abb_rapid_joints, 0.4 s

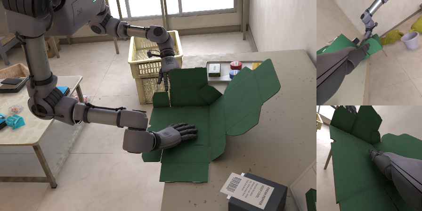R joints -19 -3 103 50 -60 -71, 335 -101 758, 14 29 -95, 58 75 32, 30, tips 56 104 75, 30 143 97, 5 154 102, -20 145 98, -44 122 85. L joints -30 29 118 75 -63 -73, 259 223 821, 8 -25 -96, -30 92 -27, 29, tips 56 -104 74, 30 -141 100, 5 -155 101, -20 -144 98, -44 -120 88. Torso joints 532. Base. Camera 574 -929 1512, -26 80 -54, 96 23 -13
T_ROB_R: MoveAbsJ [-18.7,-3.2,102.9,50.0,-59.5,-70.8], vmax, fine, tool0;
T_ROB_R: g_MoveTo 29.8;
T_ROB_R: Set_thumb [55.8,103.6,74.6];
T_ROB_R: Set_index [30.3,143.0,96.6];
T_ROB_R: Set_middle [5.0,153.7,101.9];
T_ROB_R: Set_ring [-20.1,144.8,97.5];
T_ROB_R: Set_little [-44.2,121.9,85.1];
T_ROB_L: MoveAbsJ [-29.5,29.4,118.3,74.9,-62.8,-73.2], vmax, fine, tool0;
T_ROB_L: g_MoveTo 29.0;
T_ROB_L: Set_thumb [56.0,-103.6,74.3];
T_ROB_L: Set_index [30.0,-140.8,100.3];
T_ROB_L: Set_middle [5.0,-154.6,100.8];
T_ROB_L: Set_ring [-20.1,-144.4,97.7];
T_ROB_L: Set_little [-43.9,-120.5,87.6];
Set_torso [532.2];
Set_base [0.0,0.0,0.0];

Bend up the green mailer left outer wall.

T_ROB_R: MoveAbsJ [-17.4,-5.7,101.0,42.2,-62.9,-68.0], vmax, fine, tool0;
T_ROB_R: g_MoveTo 14.5;
T_ROB_R: Set_thumb [56.6,103.2,74.5];
T_ROB_R: Set_index [30.1,142.9,96.7];
T_ROB_R: Set_middle [4.0,134.7,118.9];
T_ROB_R: Set_ring [-18.1,129.4,111.5];
T_ROB_R: Set_little [-44.0,121.8,85.2];
T_ROB_L: MoveAbsJ [-32.8,33.6,112.8,86.7,-52.8,-81.3], vmax, fine, tool0;
T_ROB_L: g_MoveTo 30.1;
T_ROB_L: Set_thumb [55.9,-103.7,74.3];
T_ROB_L: Set_index [30.2,-143.2,96.6];
T_ROB_L: Set_middle [5.0,-156.2,97.9];
T_ROB_L: Set_ring [-20.1,-144.5,97.3];
T_ROB_L: Set_little [-44.6,-122.1,85.1];
Set_torso [531.1];
